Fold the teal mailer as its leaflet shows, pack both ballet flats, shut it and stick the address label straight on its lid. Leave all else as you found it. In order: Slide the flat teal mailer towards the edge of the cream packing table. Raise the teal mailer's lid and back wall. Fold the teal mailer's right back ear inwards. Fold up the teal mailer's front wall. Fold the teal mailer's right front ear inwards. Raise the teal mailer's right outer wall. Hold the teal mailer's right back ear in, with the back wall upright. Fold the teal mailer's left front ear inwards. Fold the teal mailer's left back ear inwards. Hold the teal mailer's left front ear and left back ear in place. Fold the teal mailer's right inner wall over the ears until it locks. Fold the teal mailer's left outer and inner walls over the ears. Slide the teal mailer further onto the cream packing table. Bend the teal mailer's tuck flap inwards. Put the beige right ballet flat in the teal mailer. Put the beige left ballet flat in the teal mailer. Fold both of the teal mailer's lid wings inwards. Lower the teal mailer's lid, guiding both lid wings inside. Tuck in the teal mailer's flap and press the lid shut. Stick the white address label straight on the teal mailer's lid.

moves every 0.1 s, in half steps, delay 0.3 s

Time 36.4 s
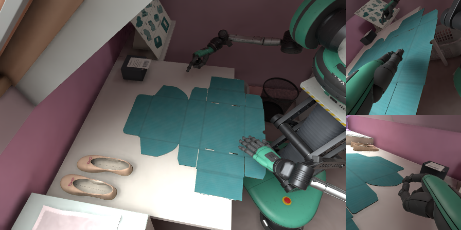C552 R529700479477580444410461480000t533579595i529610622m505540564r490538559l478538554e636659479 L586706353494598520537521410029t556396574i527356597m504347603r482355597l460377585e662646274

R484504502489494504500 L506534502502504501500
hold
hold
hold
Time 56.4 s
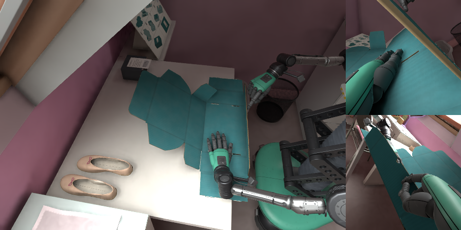C552 R589698422479597486422475443000t533578595i530606623m505540564r490538559l478538554e697667457 L550725365502591542496542409031t554395574i527354594m504344599r481354594l460376585e613656294

R557486525497500501500 Lt502503503m500511511r501503504
R579486539497498503500i497501499e591468516 Li500509509m500511511r501503504l500502501
R585498554498496499500i498501500e596456520 Lt504503503i500509509m500511511r501501502l500502501
R584512569502494494500i498500500e589448525 Lt505503503i500509509m500511511r501502503
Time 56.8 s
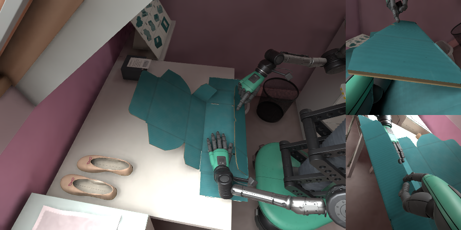C552 R583697424491599494419489442000t533578595i530615619m505540564r490538559l478538554e685670458 L550725365502590543496543410031t554396574i527355595m504345600r481354595l460377585e613657294

R566520583502492494500i499499501e567450527 Lt504503503i500509510r501503504l500502502
R544526595502492494500i500494503e541460526 L505530493t502502502m500511512r501504504l500501501
R525524589502494494500i501494503 Lt502503503r501504504l500501501
R512518568502496496500 Ll500501501
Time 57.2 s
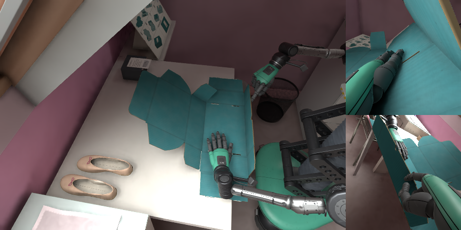C552 R601696435490599494421488440000t533578595i528617618m505540564r490538559l478538554e705661463 L550725365502590543496543410030t556396575i527356596m505346601r482354596l460378585e613657295

R505510539 Lt502502502m500511511r501504505
R500504515 Lm500512511l500500501
Li500510510
R498502499 Lt502502501l500501502
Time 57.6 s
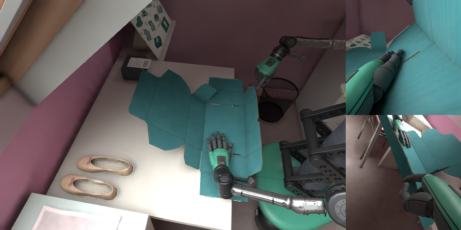C552 R608700453493600494424491436000t533578595i528611621m505540564r490538559l478538554e711654468 L550725365502590543495543410031t556397575i527356596m505346601r482355597l460379586e613657294

R498502499 Li499510510l500500501
R481496498502502496500 Lt502501501l500499500
R455488498506504492500 Lt502501501m499511512
R433484499508500492500
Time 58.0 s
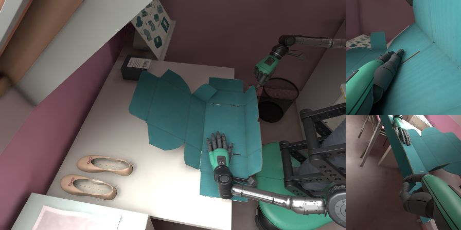C552 R608701455493600495424491436000t533578595i528610621m505540564r490538559l478538554e711654469 L550725365502590543495543410030t555397575i527356596m505346601r482355597l460378586e613657294

R422484503508492497500 Ll500499499
R418486497510484498500 Lm500510511
R418488488513476499500i500500499 Lm500510510
R421490477518470499500i500501499e396508514 Lm500511511l500500499
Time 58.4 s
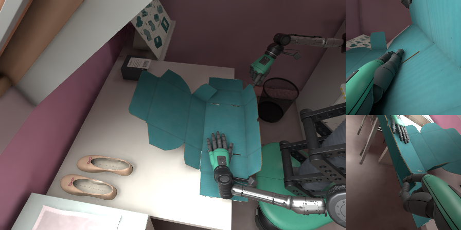C552 R600698454497600498423496436000t533578595i528610622m505540564r490538559l478538554e701656474 L550725365501590543495543410030t556396575i527356596m504346601r482355597l460378586e613657294

R426488466522466501500 Li500511510
R438482451522462501500i500501500 Lm500510510r501505505
R453480438522458499500i500501500 Lm500511510
R471480426522456499500i500502499 Lt501501501
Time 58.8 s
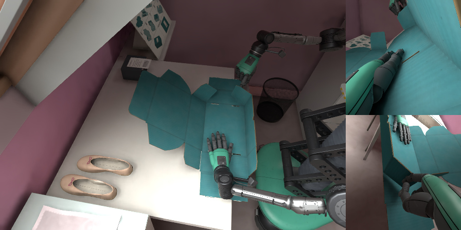C552 R584696453498600508435504424000t533578595i529608622m505540564r490538559l478538554e679658480 L550725365501590543495543410030t556396575i527356596m504346601r482355597l460377586e613657295

R493480421522458501500 Li499511511m500512511
R516490428517466501500i500503499
R532500440511478500500i500502500 Lt501501500m499512512l499499497
R539508449504486500500 Lm499513512
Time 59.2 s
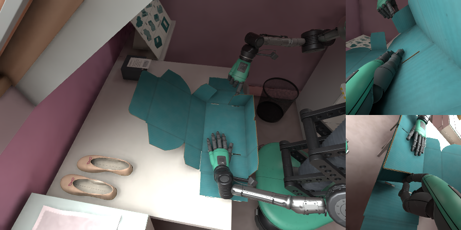C552 R574692442495598522458517411000t533578595i529608622m505540564r490538559l478538554e659658478 L550725366501590544495544410030t556396575i527357596m504346601r482355597l461378587e613656295

R538510458503490499500 Ll499498497
R517502486 Lt503501500l499498496
R488488517500498500500i501501499 Lt504501500m500513513r502504505l499498496
R464474543498502499500 Ll499497495
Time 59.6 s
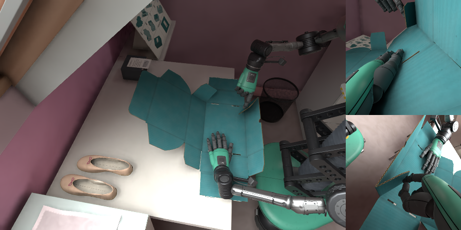C552 R579691427488594531479528406000t533578595i528610621m505540564r490538559l478538554e655659475 L550725366501590544495544410030t555396574i527356596m504346601r482355597l460378587e613656295

R454466556496506498500 Lt500500501l500497494
R460462552491520500500i500499500 Lt498500501l500497495
R472462540483534499500e506500502 Lt499500501l500499498
R483464530478542499500e513506499 Lt498500501
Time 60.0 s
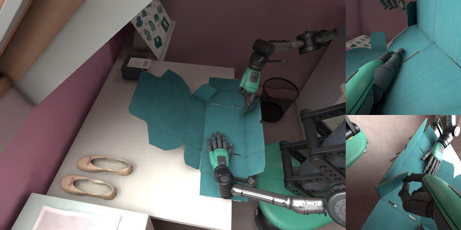C552 R579688429487594531481528406000t533578595i529611621m505540564r490538559l478538554e655658477 L550725365501590544495544410030t558397574i527356596m504346601r482355597l460377586e613657295

R485468524478542499500 Lt496499501l500499499
R487474520483534499500 Lt498500501l500499499
R489480515488526502500 Li500512512l500499498
R492490508494516499500 Ll500499498
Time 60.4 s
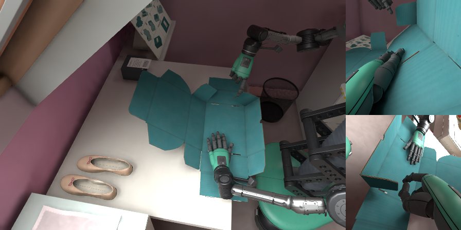C552 R573680438493597522460518410000t533578595i529610621m505540564r490538559l478538554e655657478 L550725365501590544495544410030t557396574i527356596m504346601r482355597l460377586e613657295

R497496503
R497500501500500500500 Ll500499499
Ll499499498
Lm500514513
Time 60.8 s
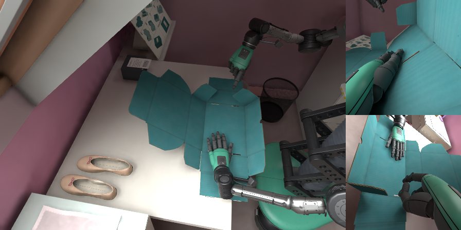C552 R571675441497599513443509419000t533578595i529610621m505540564r490538559l478538554e657657478 L550725365501590544495544410030t555396574i527356597m504346602r482355597l460378586e613657295

R513508510495506502500
R538518523486514507500 Ll500499499
R563528536477520512500e623516499
R579532543470524513500e647532457 Ll500499498
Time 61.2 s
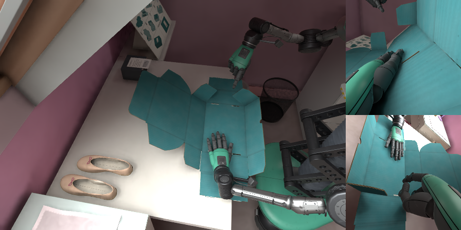C552 R571675441497599513443509419000t533578595i529610621m505540564r490538559l478538554e657657478 L550725365501590544495544410030t555396574i527356597m504346602r482355598l460378586e613657295

R589540547467530516500e661532419 Ll499498497
R594552549468534519500e668508403
R592570544470532524500e655488388 Li499512511r501504504l500500499
R582592531474530530500e622484370
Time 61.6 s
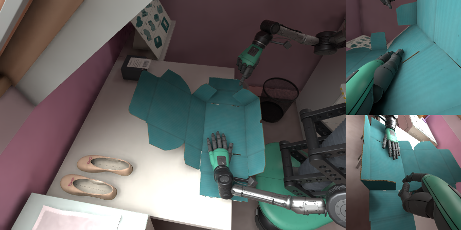C552 R584680447489599498432491427000t533578595i529610621m505540564r490538559l478538554e681661475 L550725366501590544495544410029t555396574i527357597m504347602r482355598l460377586e613657294

R571610518477530534500e586482376 Ll501500500
R558616508479530534500e555480413 Ll500499498
R537620501484526532500e521492452
R508626492489520526500e481518472 Ll500498497
